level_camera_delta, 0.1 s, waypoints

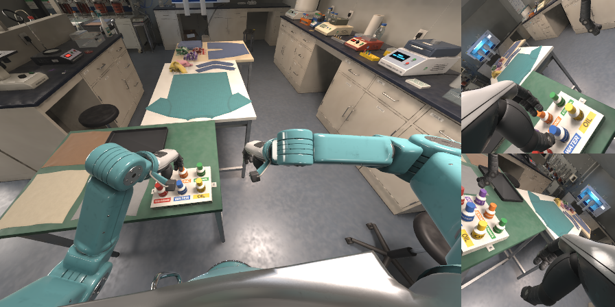R 72 424 296, 0 100 1, -39 0 92, 44, tips 15 17 124, 21 77 125, 4 76 125. L -177 422 262, 0 100 0, -12 0 -99, 43, tips 15 -18 124, 21 -76 125, 4 -76 125. Base. Head -8 50. Camera 1426, 0 77 64, 100 0 0

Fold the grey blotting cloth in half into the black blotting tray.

R498500500500500500501t499500500i500500500m500500500 L498500500500499500501t500500500i500500500m500500500 B504536500 E499500
